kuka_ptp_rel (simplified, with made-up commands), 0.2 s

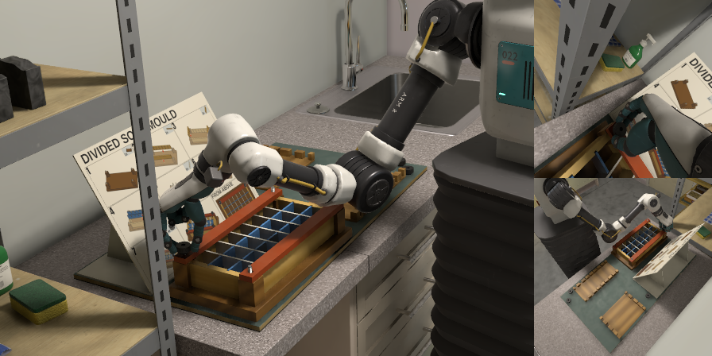R joints 26 14 94 -13 -94 43, 522 -394 113, 0 0 -100, 64 -77 0, 22, tips 16 26 125, 24 63 126, 6 63 126, -10 41 61, -22 40 55. Torso joints 451. Base. Camera 1319 734 815, -61 -69 -39, -73 68 -6

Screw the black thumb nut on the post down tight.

PTP_REL {A1 -2.72, A2 5.25, A3 3.95, A4 13.04, A5 4.04, A6 -11.06}
GRIP(31.5)
SET_thumb({thumb_x -0.3, thumb_y -4.0, thumb_z 0.1})
SET_index({index_x 0.2, index_y 4.6, index_z 0.1})
SET_middle({middle_x 0.0, middle_y 4.9, middle_z 0.2})
SET_ring({ring_x 0.0, ring_y -0.1, ring_z 1.0})
SET_little({little_x -0.1, little_y 0.0, little_z 1.1})
